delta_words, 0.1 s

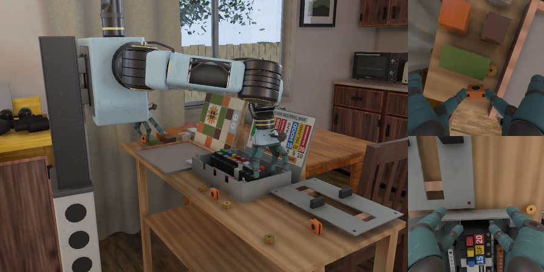R 198 407 1075, 8 99 -13, -88 1 -48, 102, tips 19 -58 131, 19 60 131, -19 32 131, -19 -32 131. L -278 438 1653, 14 98 15, 74 0 -67, 112, tips 19 92 115, 19 -91 116, -19 -22 130, -19 22 131. Base. Camera 497, 0 26 96, 100 2 0

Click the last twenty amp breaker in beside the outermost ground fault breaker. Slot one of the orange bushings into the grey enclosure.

R right 28 down 3 near 73 tipnear 2 cw 4 tipright 1 close 22t500512500i500487500m500492500r500508500 L right 37 up 38 near 53 cw 2t500500500i500499499m500518494r500482494
